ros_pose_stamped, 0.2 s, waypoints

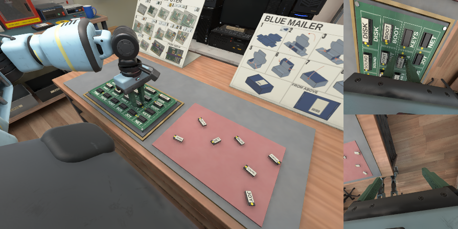R 436 -317 283, 0 0 -100, 0 -100 0, 110. L 431 410 47, 0 0 -100, -100 -1 0, 28. Base. Head 39 46. Camera 189 51 411, 53 44 -73, 63 -77 0
right_pose: {position: {x: 0.4358, y: -0.3166, z: 0.2834}, orientation: {x: 1.000, y: 0.000, z: 0.000, w: 0.000}}
right_gripper: {position: 0.1100}
left_pose: {position: {x: 0.4309, y: 0.4097, z: 0.0472}, orientation: {x: 0.709, y: -0.705, z: 0.000, w: 0.000}}
left_gripper: {position: 0.0281}
base: {forward: 0.0000, left: 0.0000, turn_left: 0.000}
head: {pan: 0.686, tilt: 0.811}

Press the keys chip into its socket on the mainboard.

right_pose: {position: {x: 0.4356, y: -0.3168, z: 0.2834}, orientation: {x: 1.000, y: 0.000, z: 0.000, w: 0.000}}
left_pose: {position: {x: 0.4323, y: 0.4074, z: 0.0629}, orientation: {x: 0.708, y: -0.707, z: 0.000, w: 0.000}}
head: {pan: 0.684, tilt: 0.811}
